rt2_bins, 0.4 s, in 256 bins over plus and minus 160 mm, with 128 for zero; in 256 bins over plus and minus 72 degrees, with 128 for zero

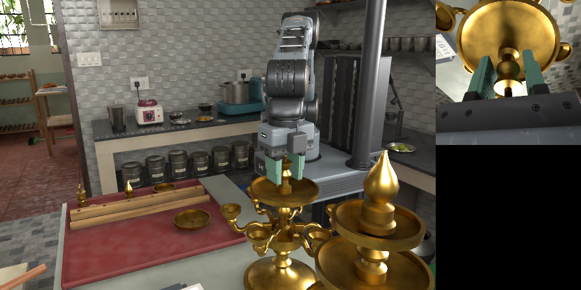R 379 409 262, 0 1 -100, -100 -3 0, 38. Base. Camera 727 946 528, -34 -89 -31, -93 37 -3

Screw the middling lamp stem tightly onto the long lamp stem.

0 128 128 127 128 127 219 151 128 128 128
